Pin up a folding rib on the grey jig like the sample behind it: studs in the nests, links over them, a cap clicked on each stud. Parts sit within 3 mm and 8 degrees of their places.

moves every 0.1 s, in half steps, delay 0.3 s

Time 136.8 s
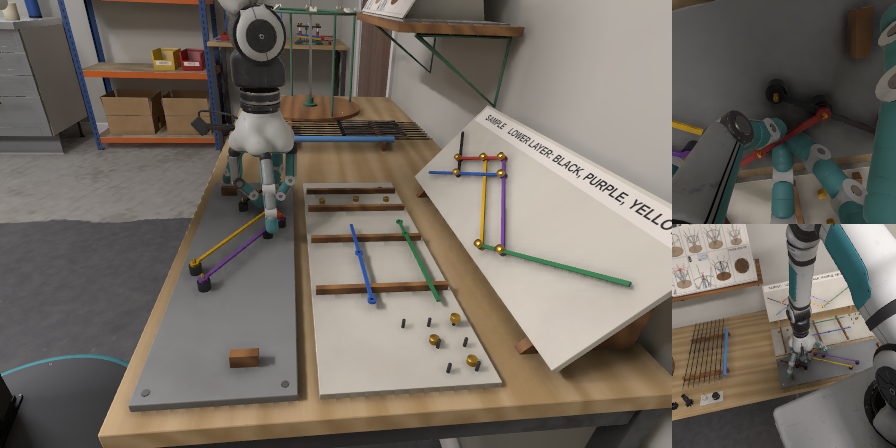C529 R473572401500600500585500553005t500489646i600468639m507508646r493508646l400468639e439414388

Rt500498500m501501500r499501500
Rr499501500
R498496498i504499498m501502500r500501500l496499498
R498490498i508497494m501502500r500502500l492497494
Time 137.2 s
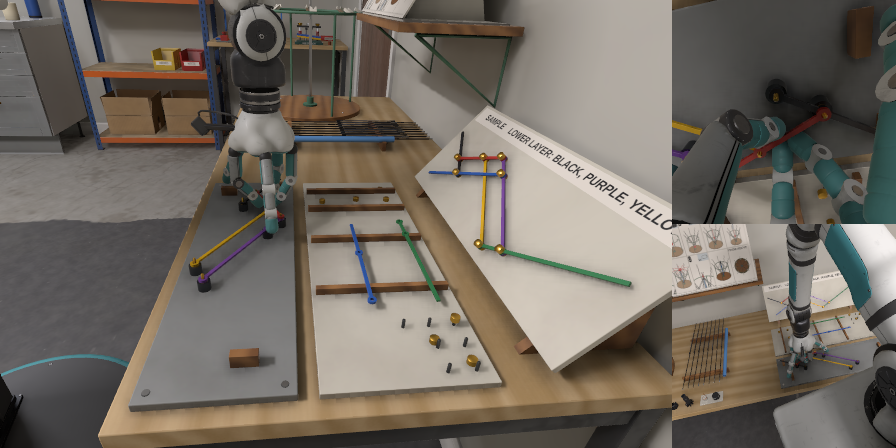C529 R473572401500600500585500553007t500488646i600468639m507509647r492509646l400468639e439414388

R500482498500502500500i509497493l491497493
R504474496i504499496l493498494
R520472486500504500500t500499501i504499497m500501500l495498495
R542476472500510500500i504499497l497499497
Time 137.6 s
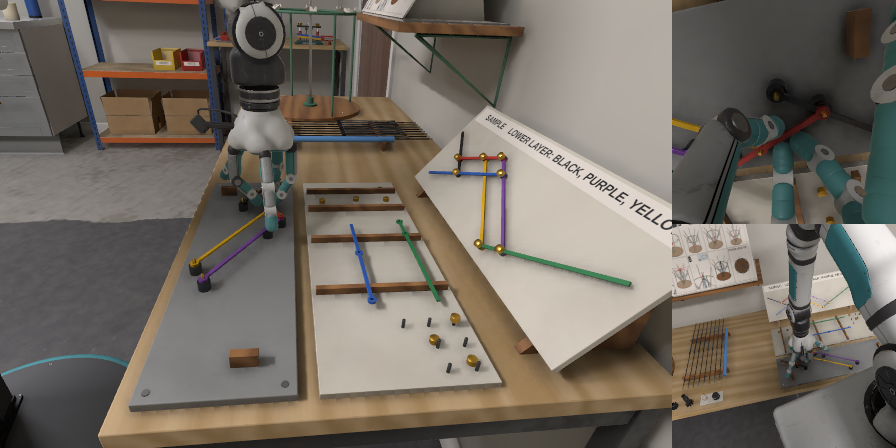C529 R473571401500600500585500553010t500487646i605466636m509510647r492510646l395466635e439413388

R570482457500516500500i507498493l498499498
R592492443500520500500i504499496
R606496435500524500500i503499497
R611498433500524500500
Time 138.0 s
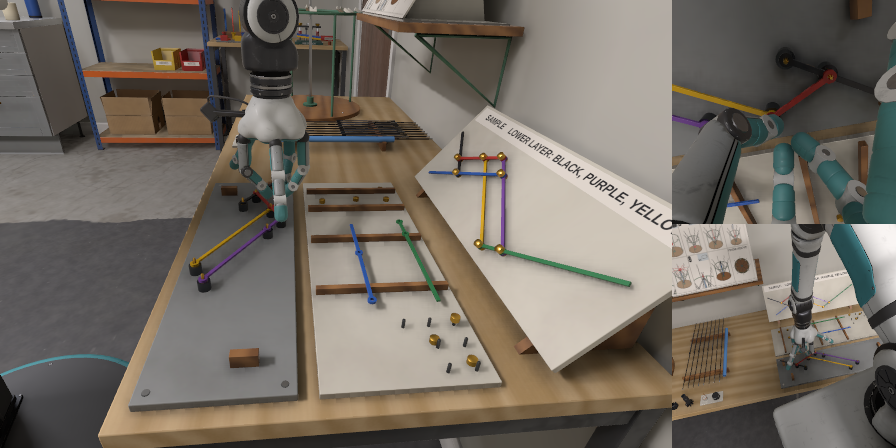C529 R479566397500600500588500548012t500486647i609465633m509511647r492511646l389464630e438411385

R613500433500524498500
R613502433500524498500
R606504437500524500500
R598508441500522498500
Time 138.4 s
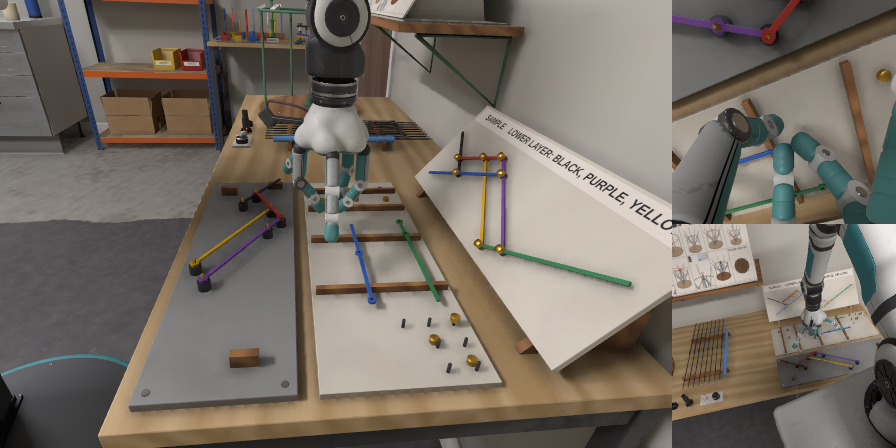C529 R503565383500600500595500532012t500486647i613464629m509511647r492511646l388463629e444418375

R580508453498518498500
R554504468498512498500
R528502482500506498500
R510500494500502498500
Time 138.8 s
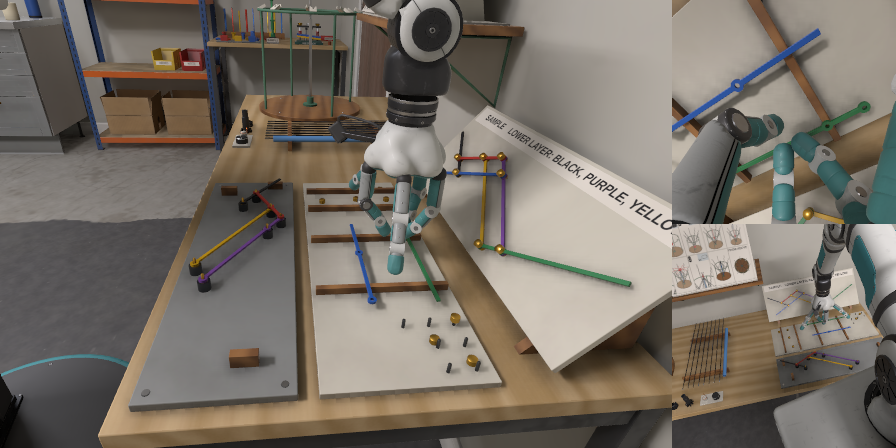C529 R526567370500600500599500515012t500486647i613464629m509511647r492511646l388463629e451432367

hold
hold
hold
hold
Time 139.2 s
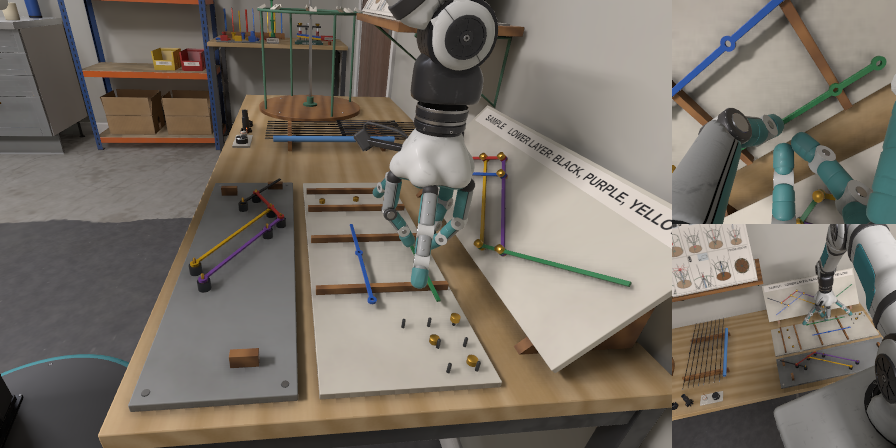C529 R531568366500600500599500511012t500486647i613464629m509511647r492511646l388463629e454439364

hold
hold
R498498500
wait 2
R496510500
R496522500
R498526500
R498520500
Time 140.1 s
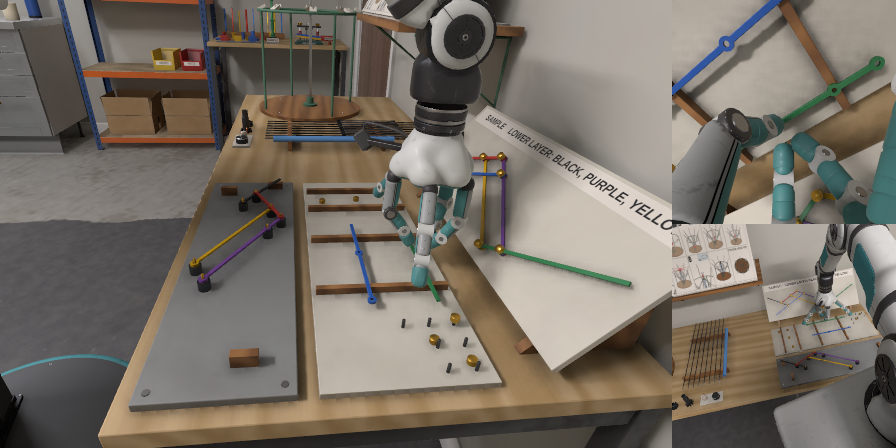C529 R531568367500600500599500511012t500486647i613464629m509511647r492511646l388463629e454439365

R496514500
R498506500
hold
hold
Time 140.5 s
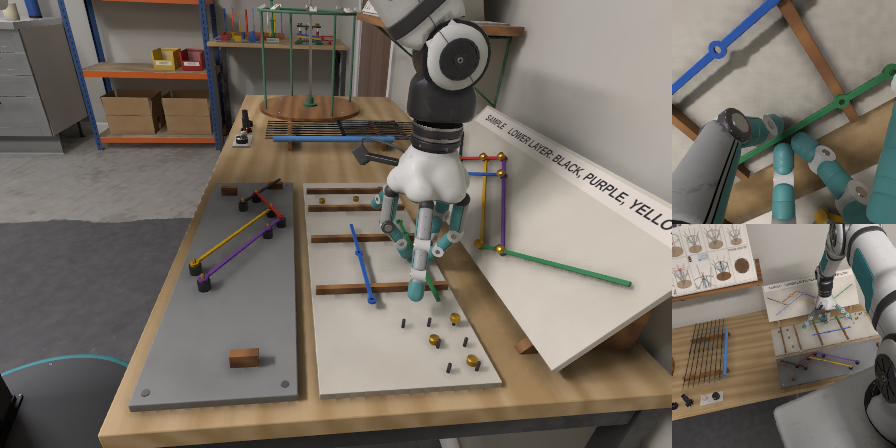C529 R531573367500600500599500511012t500486647i613464629m509511647r492511646l388463629e454443365

Rt500502500m499499500
Rt500505500m497496500r503497501
Rt500503498i499500501m498498498r501498499l501500501
Rt500502500i500499500m499499500r500499500l499500500
Rt500501500m499499500r502498500
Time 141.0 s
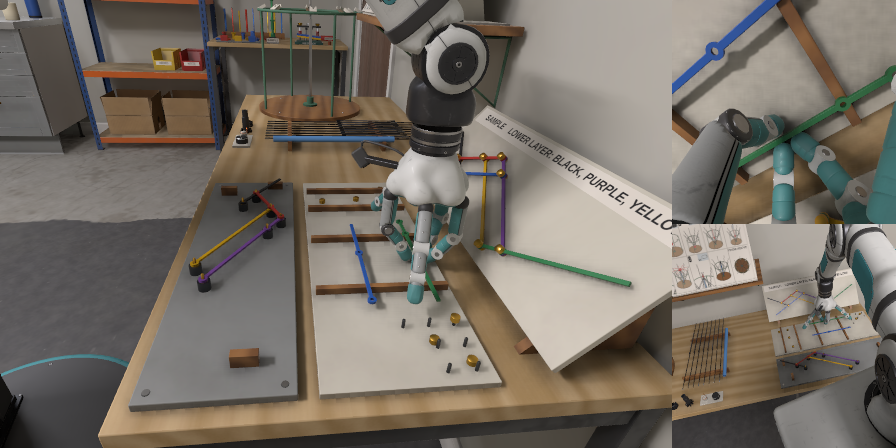C529 R531574367500600500599500511011t500487647i613464629m508511647r492511646l388463629e455443365

Rt500503499i498501502m498498499r503498499l501501501
Rt500504498i496502504m497497498r503497498l505502504
Rt500504498i495502504m497497498r503497498l506502505
Ri495501504l506502505
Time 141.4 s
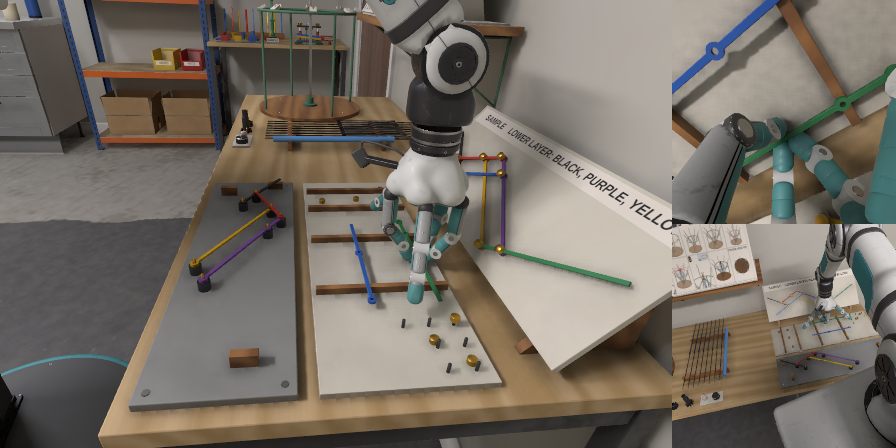C529 R531574367500600500599500511007t500490647i613463629m507509647r493509647l387463629e455443365

Ri495501504l505501504
R498492500i494502505l505501504
R498486500l505502504
R498476500i497501502
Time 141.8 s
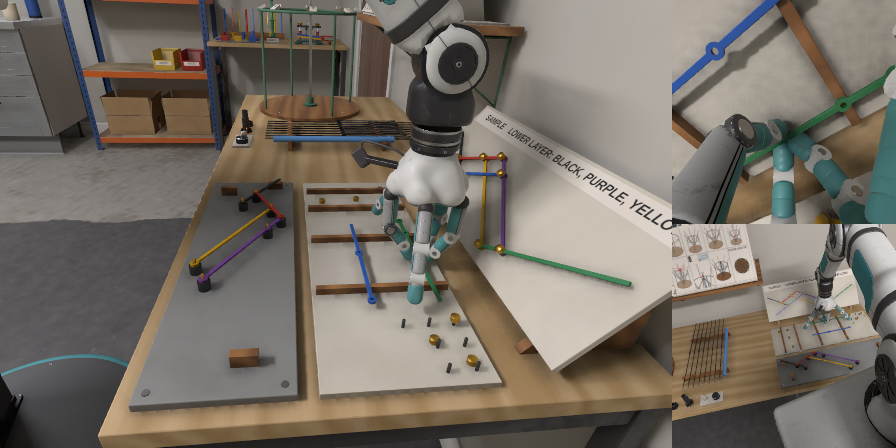C529 R531574367500600500599500511005t500491646i607465634m507509646r493509647l394466635e455443365

R496470498
R486468492500498500500
R470472484500494500500i499501501l501500500
R444478472500488502500i498501501
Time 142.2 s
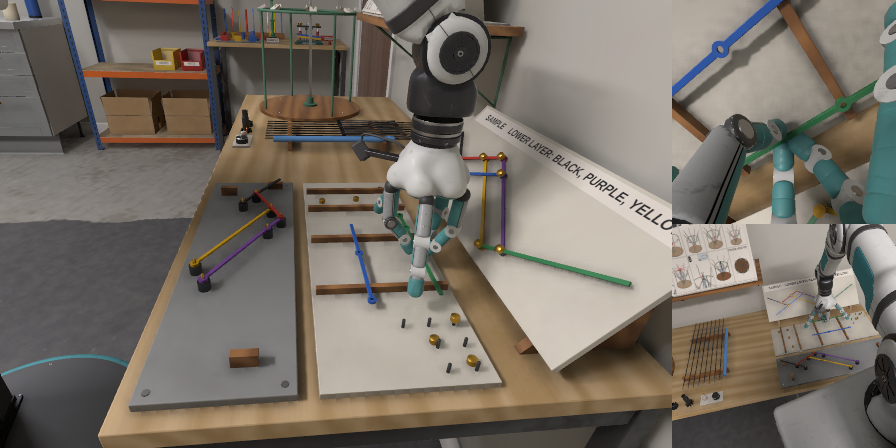C529 R531571367500600500599500511005t500491646i602467638m507509647r493509647l399467639e454441365

R418486459500482502500
R402494451502480502500
R394498447502478502500
R392498445500476502500
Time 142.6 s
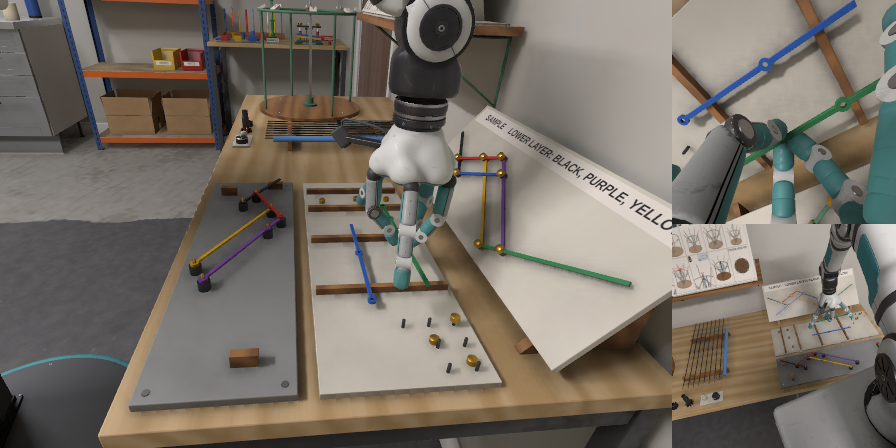C529 R522566362500600500598500517005t500491646i600468639m507509647r493509647l400468639e452432363

R390498445500476502500
R390500447500476502500
R392504447500478504500
R400506449500478504500
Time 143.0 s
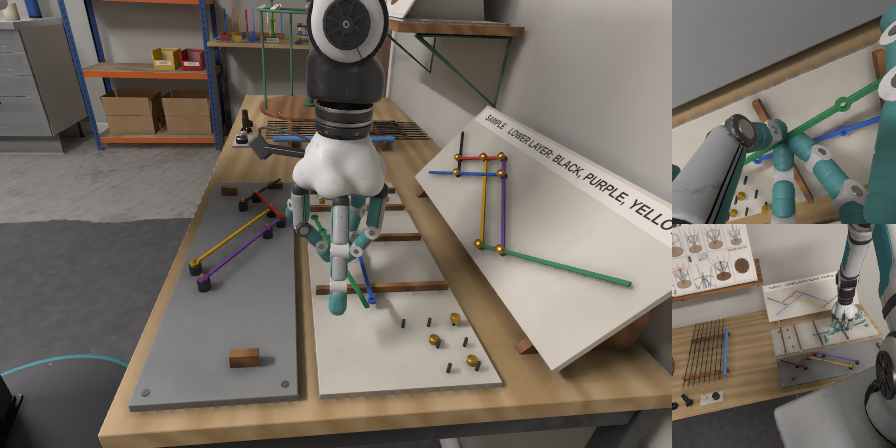C529 R499565351499600501594501534005t500491646i600468639m507509647r493509647l400468639e446418356

R410508455500480502500
R434506468500486502500
R458504480500492502500
R480502492
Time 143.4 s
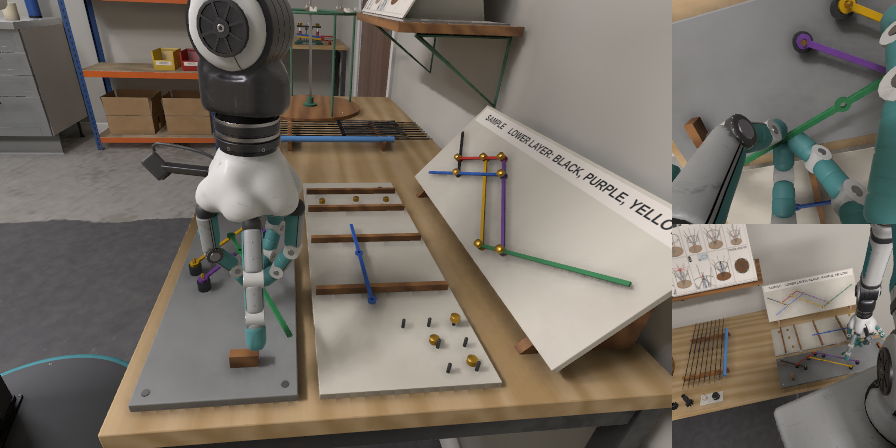C529 R477566340497600501587502550005t500491646i600468639m507509647r493509647l400468639e440411348

hold
R498498500
hold
hold
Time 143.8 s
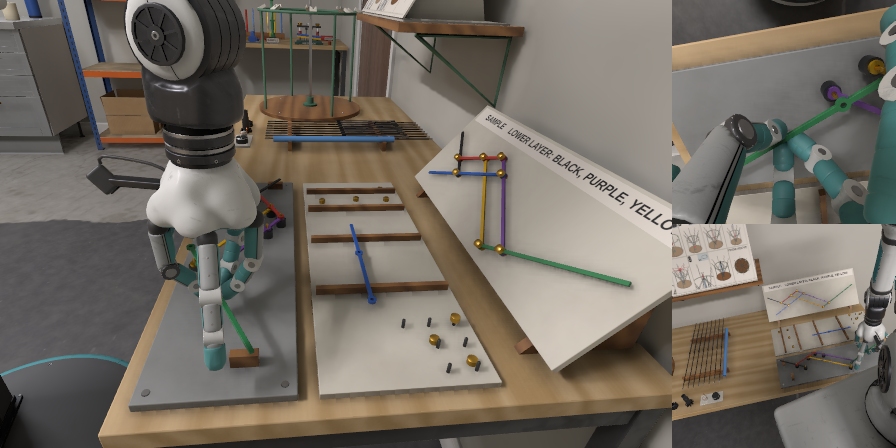C529 R469568336497600501584502554005t500491646i600468639m507509647r493509647l400468639e438409344

R500504500498500496500
R498510500498502494500
R496512500498502494500
R498508500
R500506500
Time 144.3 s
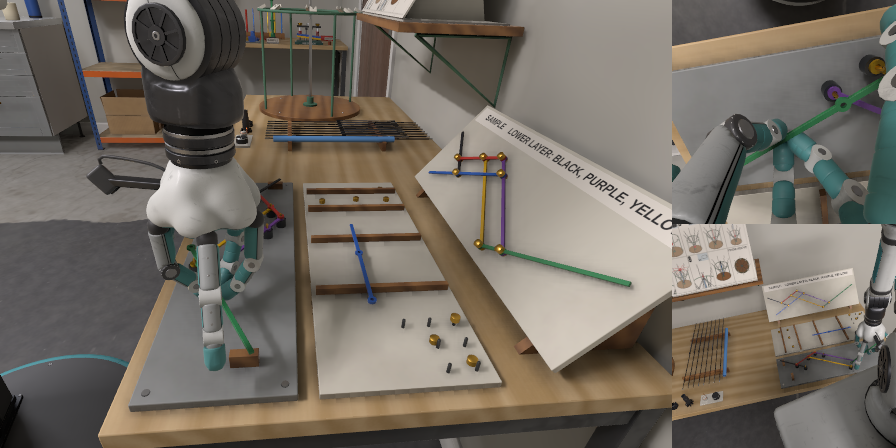C529 R469568336498600500584502554005t500491646i600468639m507509647r493509647l400468639e438409344

R498504500500500498500
R498504500
R498504500
R500506500
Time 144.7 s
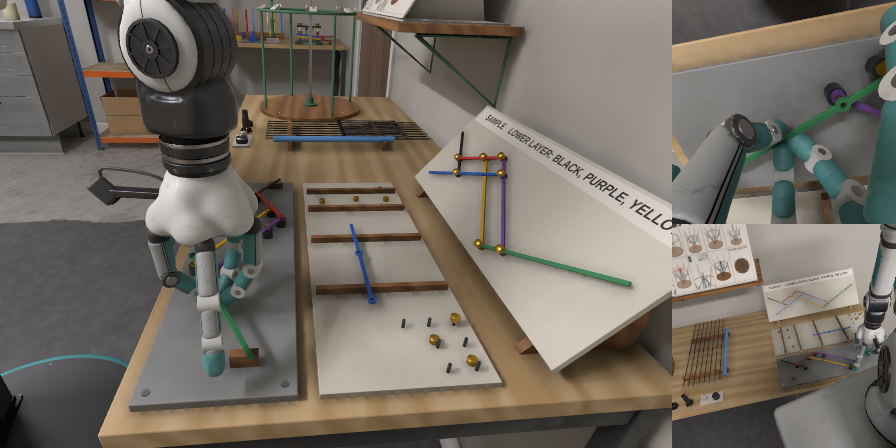C529 R469570336500600499585500553005t500491646i600468639m507509647r493509647l400468639e439411344

R500506500
hold
hold
hold
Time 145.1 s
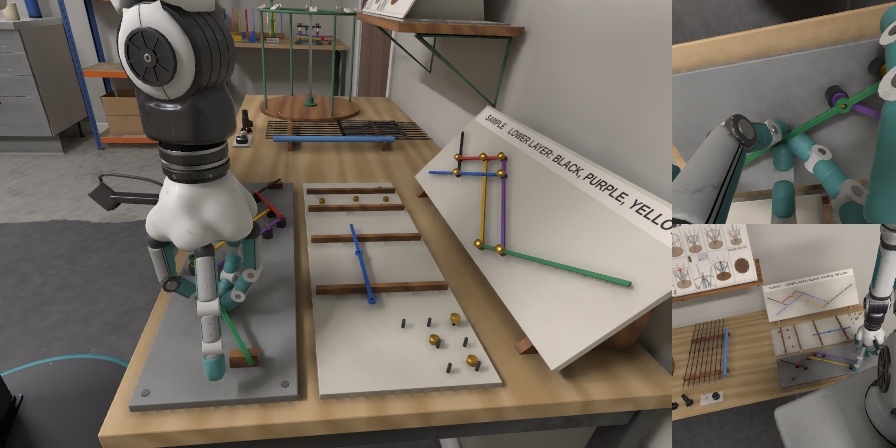C529 R469572336501600499585500553005t500491646i600468639m507509647r493509647l400468639e439412344

hold
Rt500501499m499499499r501499499
Rt500499500m500499500r500499500
Rm500501500r500501500
Rm500501500r500501500
Rt500499500m501501500r499501500
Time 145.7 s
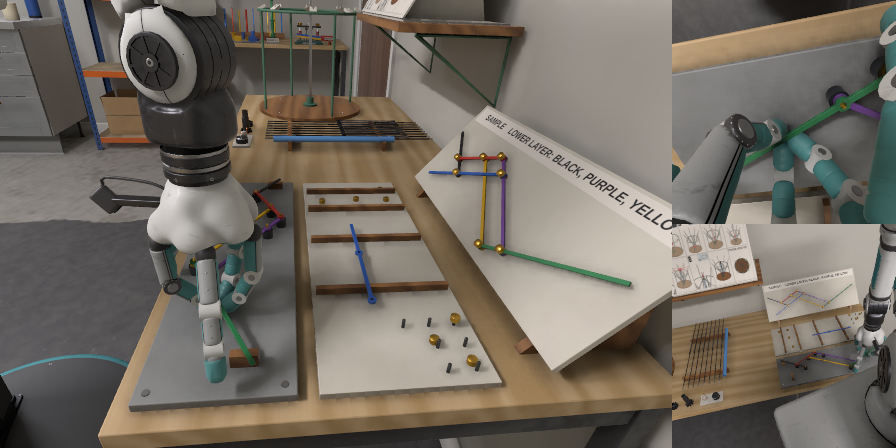C529 R469572336501600499585500553005t500490646i600468639m507509647r493509647l400468639e440412344

Rm501502500r499502500
Rt500498500r499502500
Rt500498500i506498496l494498496
Rt500498500i509497493l491497494
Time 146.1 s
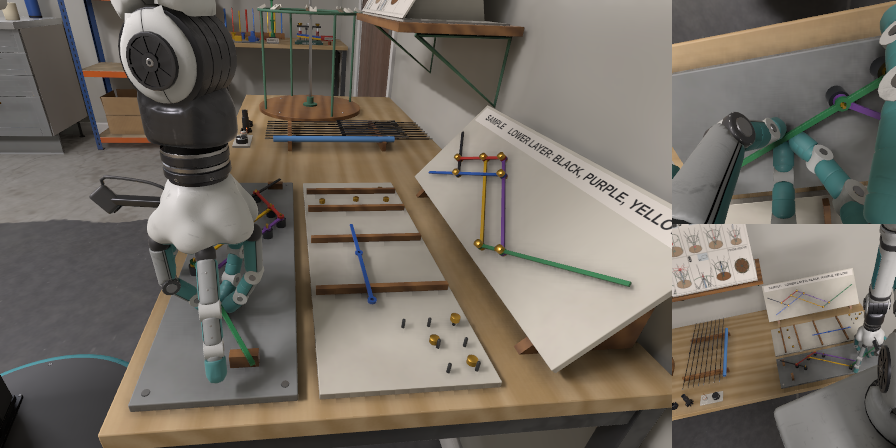C529 R469572336501600499585500553008t500489647i600468639m508510647r492510647l400468639e440412344

Ri509497493l491497493
R498496500i507498494l494498494
R498490500i505498496l496499496
R500482500
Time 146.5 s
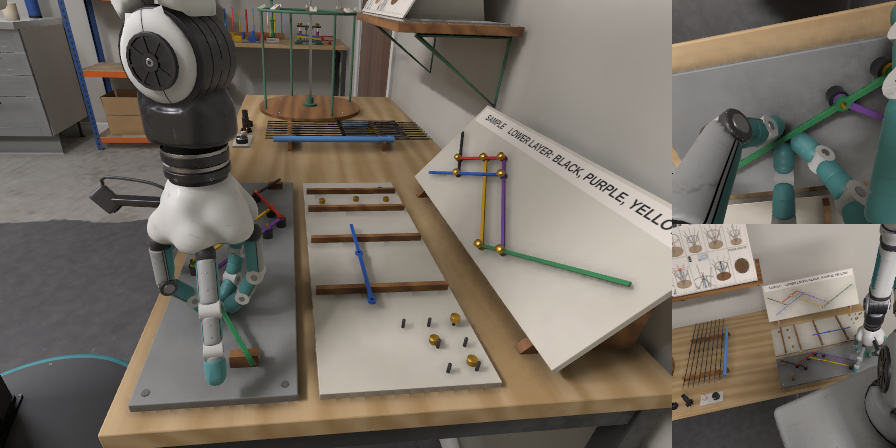C529 R469572336501600499585500553012t500486647i606466635m508511647r491512647l393465634e440412344

R504474502
R518472510500506500500l499499499
R538476522500512500500
R564482534500520500500
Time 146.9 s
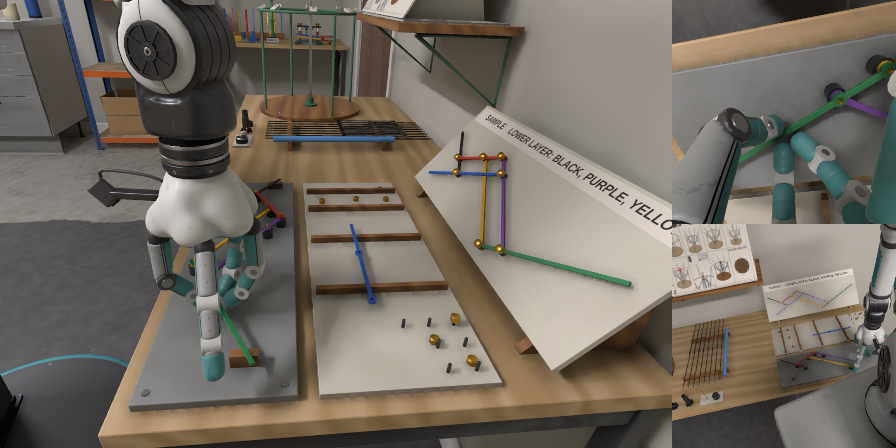C529 R470570336501600499585500553012t500486647i612463629m508511647r491512647l388464630e439411344

R586492549500528500500
R598498555502530500500l499500500
R602502557502532500500
R598504555502532500500
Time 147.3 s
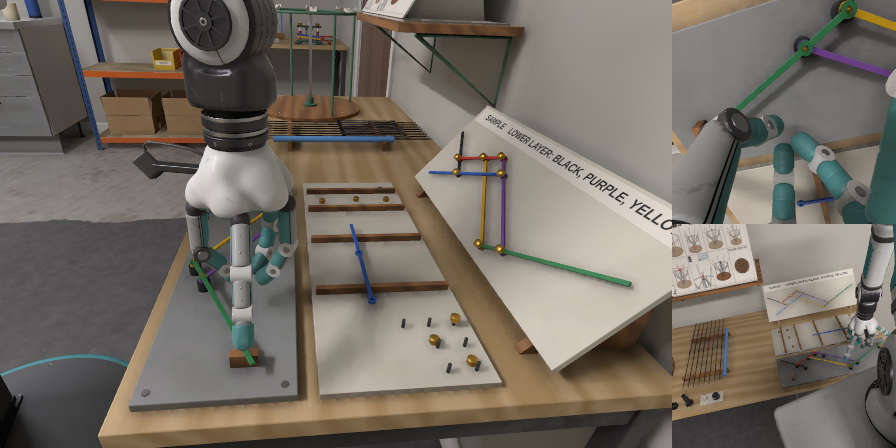C529 R480565342501600499590500543012t500486647i612463630m508511647r491512647l388463629e439409349

R590508553500528500500
R572508543500522498500
R550506526502516498500
R526502512502508498500
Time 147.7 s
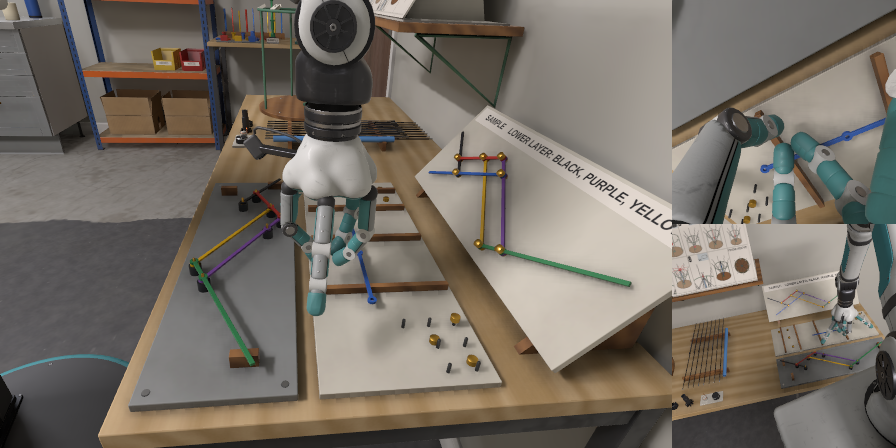C529 R502566354500600500598501521012t500486647i612463630m508511647r491512647l387463629e445417357

R508498504
hold
hold
hold
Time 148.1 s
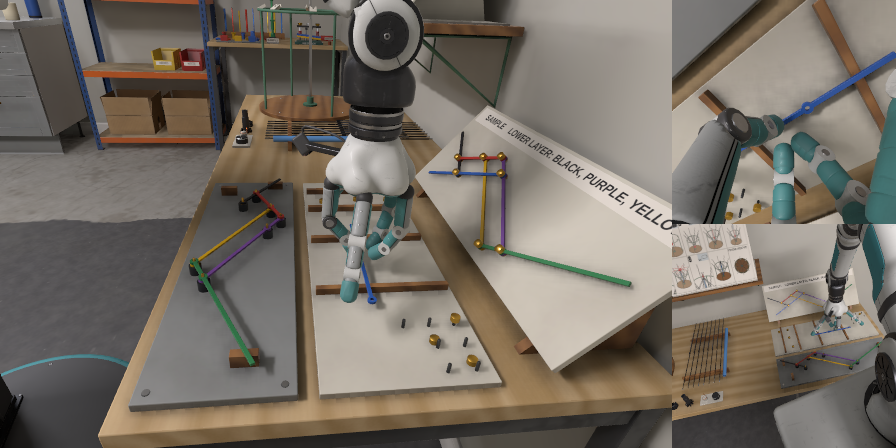C529 R512568360500600500599500511012t500486647i612463630m508511647r491512647l387463629e449425361

hold
R498512500
R498524500
R498526500
R498520500
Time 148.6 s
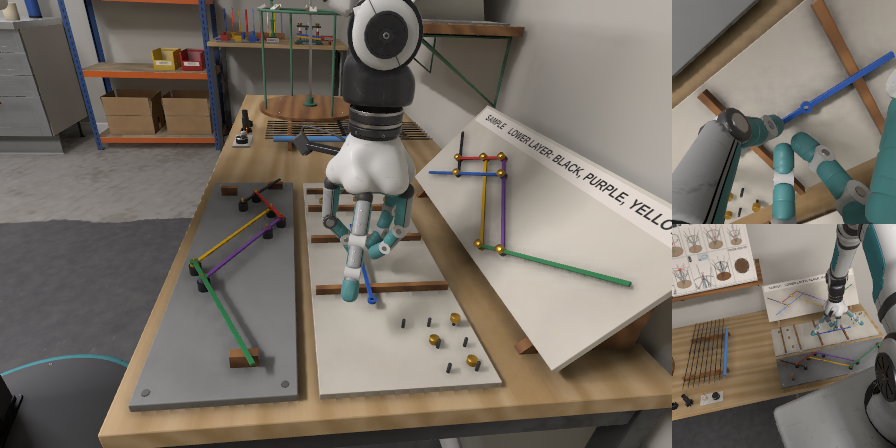C529 R512568360500600500599500511012t500486647i612463630m508511647r491512647l387463629e449425361

R498514498
R500506498
hold
hold
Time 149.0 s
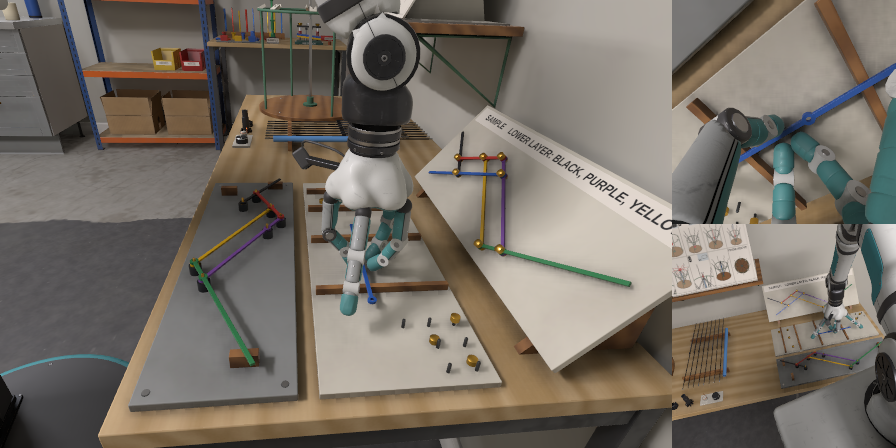C529 R512573360500600500599500511012t500486647i612463630m508511647r491512647l387463629e450429361

Rt500502500m499498500r502498500
Rm499499500r501499500
Rt500504498i498501501m497497498r503496498l502501502
Rt500501500i500500499m499499500r501498500l500501500
Rt500501500i501500499m499499499r501499499l500500499
Rt500502499i499500501m498498499r502497498l502500502
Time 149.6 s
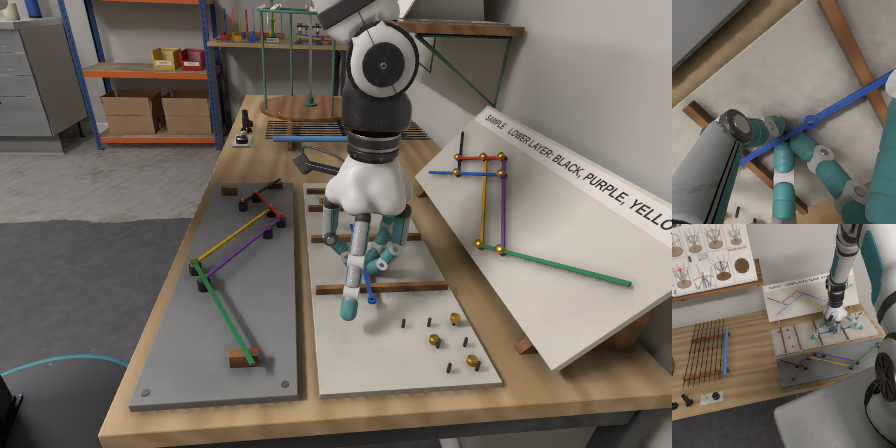C529 R512574359500600500599500511010t500487647i612463630m508510647r492511647l387463629e451429361

Rt500503498r503497498l505501504
Ri495502504m498498499l506502505
Rt500502499i495502505l506502505
Ri495502504l506502504
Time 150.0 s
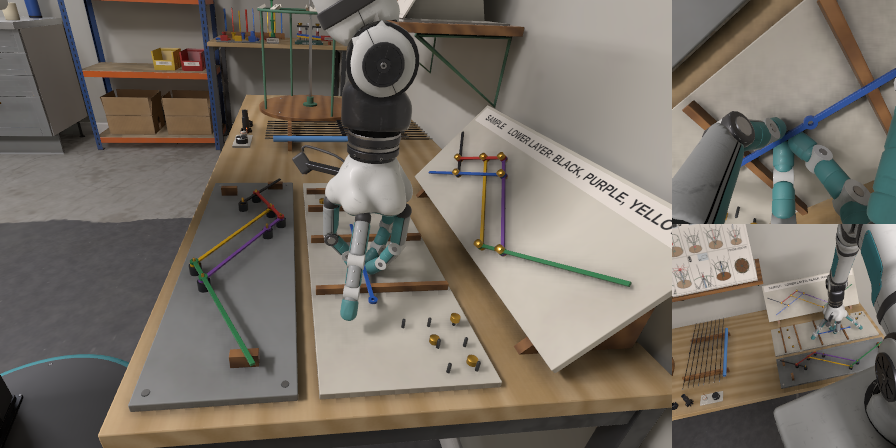C529 R512574359500600500599500511006t500489646i612464630m507509646r493509646l388464630e451429361

Ri494502505l506502504
R498498500
R498492500i496501503l502501502
R498486500
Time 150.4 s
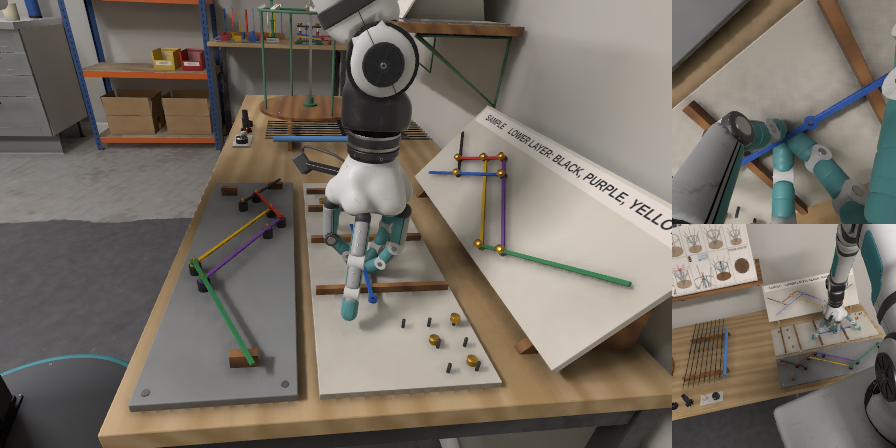C529 R512574359500600500599500511005t500490646i607465634m507508646r493508646l395466636e451429361

R498478500
R496472502
R488470508500498500500
R474470520500492502500
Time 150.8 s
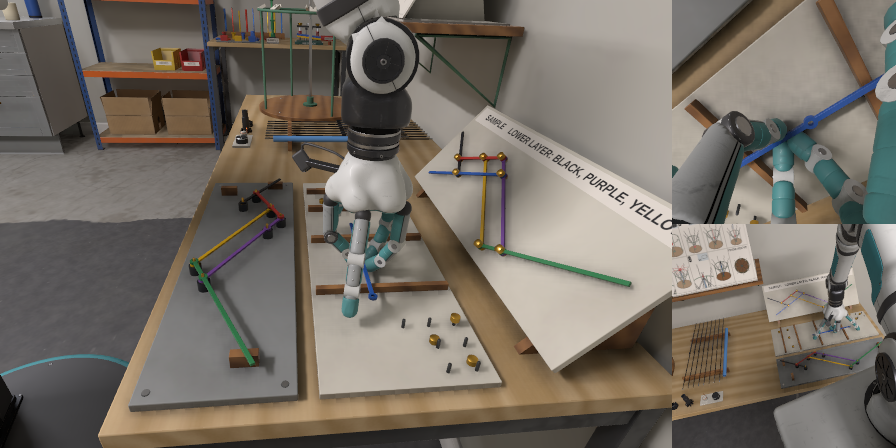C529 R512573360500600500599500511005t500490646i601467638m507508646r493508646l399467639e450428361

R450478538500484502500
R428486555500478502500
R409494567500474502500
R403498573500472502500
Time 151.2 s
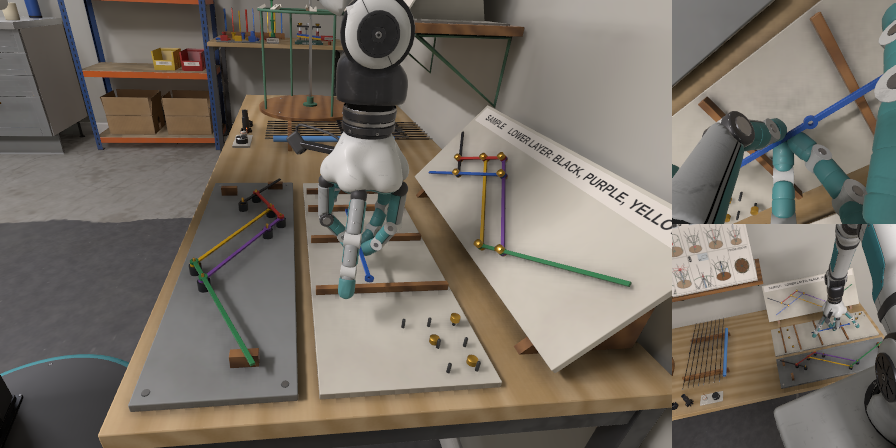C529 R509567362500600500599500514005t500490646i601467639m507508646r493508646l400468639e448423362

R401500575500472502500
R403502575500472504500
R409506569500474504500
R420508559500476502500
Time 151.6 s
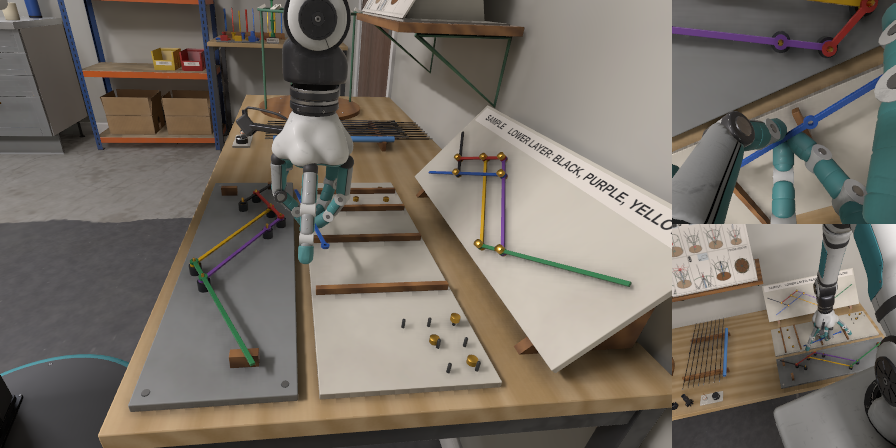C529 R491565376499600500595501532005t500490646i601467639m507508646r493508646l400468639e443414371

R440506544502482502500
R464504526502490502500
R484500510
R494500502500498502500
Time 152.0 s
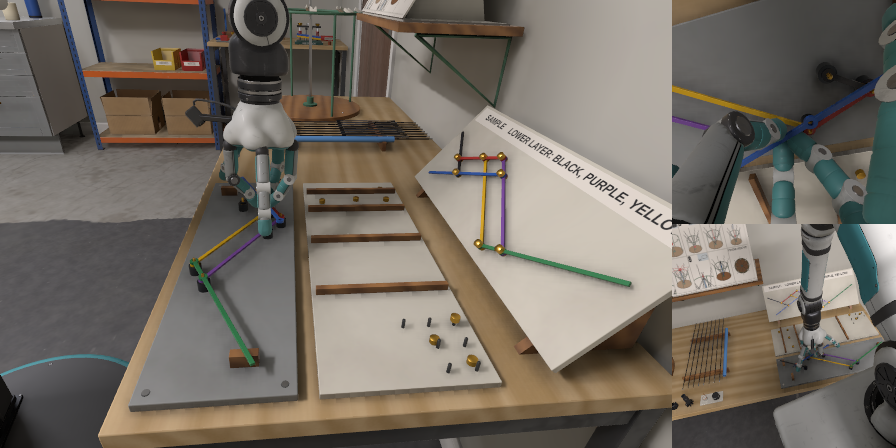C529 R472567391498600498587503550005t500490646i601467639m507508646r493508646l400468639e438409382

hold
hold
hold
hold
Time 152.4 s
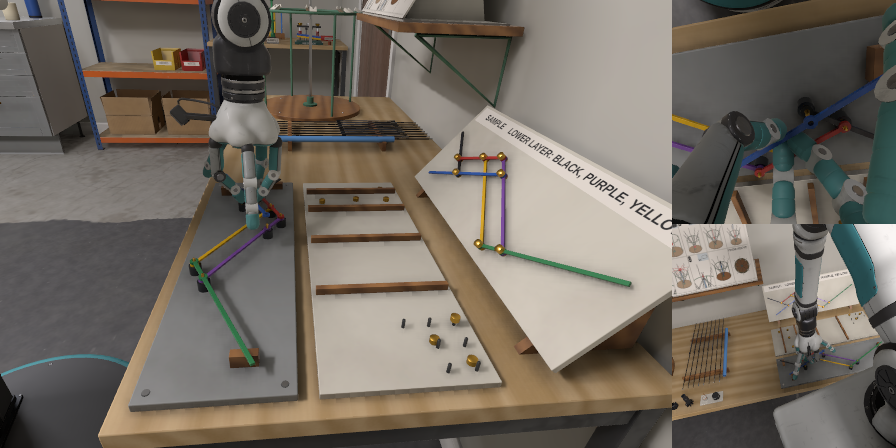C529 R467568395497600499584504554005t500490646i601467639m507508646r493508646l400468639e436409385

hold
R498498496
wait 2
R500498498
hold
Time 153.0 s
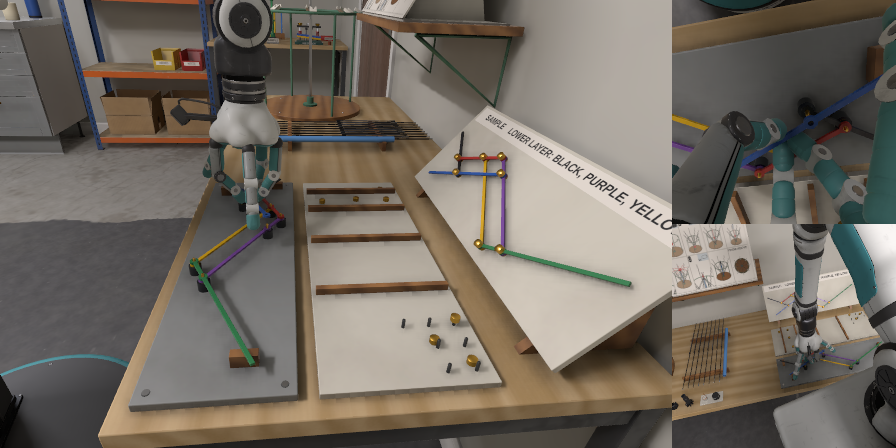C529 R467568395496600499584504554005t500490646i601467639m507508646r493508646l400468639e437409385

R500502498502500498500
R500510498506500496500
R498512498
R498508498502500498500
R498506498502500498500
R498504498
